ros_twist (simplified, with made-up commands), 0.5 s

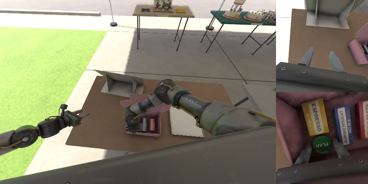R 360 -33 810, 20 -5 -98, -26 -96 0, 65. L 469 296 979, 61 -43 -67, -57 -82 0, 48. Base. Head -10 54. Camera 122 -13 1615, 58 -10 -81, -17 -98 0

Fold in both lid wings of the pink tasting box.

right_twist: {linear: {x: -0.025, y: -0.044, z: 0.200}, angular: {x: 0.07, y: -0.05, z: -0.18}}
right_gripper: {position: 0.065}
left_twist: {linear: {x: 0.022, y: -0.263, z: 0.043}, angular: {x: -0.06, y: 0.00, z: -0.61}}
left_gripper: {position: 0.048}
cmd_vel: {linear: {x: 0.000, y: 0.000}, angular: {z: 0.000}}
head: {pan: 0.00, tilt: 0.00}
